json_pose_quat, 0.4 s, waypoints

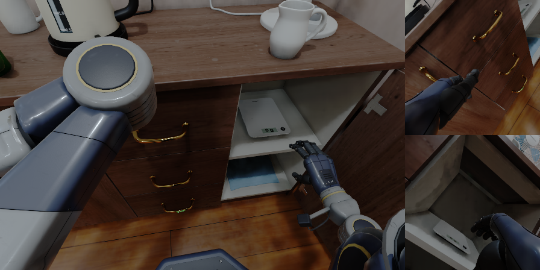R 398 -349 510, 74 0 -67, 67 0 74, 78, tips 15 0 124, 21 93 125, 4 93 125, -13 93 122, -27 93 108. L 300 275 646, 0 0 -100, -93 38 0, 0, tips 64 -95 80, 23 -81 105, 5 -84 111, -13 -79 106, -32 -69 91. Camera 108 -12 1029, 64 -10 -76, -16 -99 0
{"right": {"position": [0.398, -0.349, 0.510], "rotation": [0.287, 0.645, 0.646, 0.289], "gripper": 0.078, "thumb": [0.015, 0.000, 0.124], "index": [0.021, 0.093, 0.125], "middle": [0.004, 0.093, 0.125], "ring": [-0.013, 0.093, 0.122], "little": [-0.027, 0.093, 0.108]}, "left": {"position": [0.300, 0.275, 0.646], "rotation": [0.001, -0.559, 0.829, -0.002], "gripper": 0.000, "thumb": [0.064, -0.095, 0.080], "index": [0.023, -0.081, 0.105], "middle": [0.005, -0.084, 0.111], "ring": [-0.013, -0.079, 0.106], "little": [-0.032, -0.069, 0.091]}}

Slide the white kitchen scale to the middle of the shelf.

{"right": {"position": [0.399, -0.351, 0.510], "rotation": [0.287, 0.645, 0.647, 0.289], "ring": [-0.013, 0.094, 0.122], "little": [-0.028, 0.095, 0.107]}, "left": {"position": [0.300, 0.274, 0.646], "thumb": [0.065, -0.095, 0.080], "index": [0.023, -0.080, 0.105], "ring": [-0.014, -0.079, 0.106]}}
